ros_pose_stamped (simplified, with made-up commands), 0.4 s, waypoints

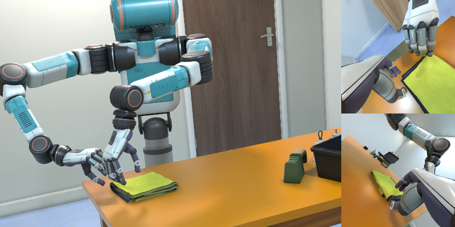R 526 -149 46, 18 56 -81, 26 76 59, 36, tips 15 22 122, 21 73 123, 4 73 123, -12 74 120, -28 75 107. L 630 -74 80, -10 39 -92, -36 84 40, 40, tips 15 -20 122, 21 -75 123, 4 -75 123, -13 -75 119, -27 -77 107. Camera 1951 49 507, -98 1 -20, 3 99 -10
right_pose: {position: {x: 0.5263, y: -0.1494, z: 0.0458}, orientation: {x: 0.153, y: 0.938, z: 0.307, w: 0.047}}
right_gripper: {position: 0.0362}
right_thumb: {thumb_x: 0.0152, thumb_y: 0.0215, thumb_z: 0.1221}
right_index: {index_x: 0.0209, index_y: 0.0727, index_z: 0.1234}
right_middle: {middle_x: 0.0042, middle_y: 0.0728, middle_z: 0.1229}
right_ring: {ring_x: -0.0124, ring_y: 0.0739, ring_z: 0.1197}
right_little: {little_x: -0.0279, little_y: 0.0754, little_z: 0.1073}
left_pose: {position: {x: 0.6295, y: -0.0736, z: 0.0801}, orientation: {x: 0.191, y: -0.960, z: -0.205, w: 0.012}}
left_gripper: {position: 0.0399}
left_thumb: {thumb_x: 0.0147, thumb_y: -0.0202, thumb_z: 0.1218}
left_index: {index_x: 0.0209, index_y: -0.0751, index_z: 0.1229}
left_middle: {middle_x: 0.0040, middle_y: -0.0751, middle_z: 0.1227}
left_ring: {ring_x: -0.0127, ring_y: -0.0753, ring_z: 0.1193}
left_little: {little_x: -0.0275, little_y: -0.0773, little_z: 0.1073}

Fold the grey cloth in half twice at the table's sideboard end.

right_pose: {position: {x: 0.5219, y: -0.1499, z: 0.0463}, orientation: {x: 0.124, y: 0.937, z: 0.323, w: 0.042}}
right_gripper: {position: 0.0363}
right_thumb: {thumb_x: 0.0153, thumb_y: 0.0215, thumb_z: 0.1221}
right_middle: {middle_x: 0.0042, middle_y: 0.0730, middle_z: 0.1230}
right_ring: {ring_x: -0.0124, ring_y: 0.0740, ring_z: 0.1197}
right_little: {little_x: -0.0279, little_y: 0.0756, little_z: 0.1073}
left_pose: {position: {x: 0.6302, y: -0.0859, z: 0.0791}, orientation: {x: 0.196, y: -0.956, z: -0.218, w: 0.010}}
left_gripper: {position: 0.0401}
left_thumb: {thumb_x: 0.0148, thumb_y: -0.0199, thumb_z: 0.1218}
left_middle: {middle_x: 0.0041, middle_y: -0.0752, middle_z: 0.1227}
left_ring: {ring_x: -0.0126, ring_y: -0.0754, ring_z: 0.1193}
left_little: {little_x: -0.0276, little_y: -0.0774, little_z: 0.1070}
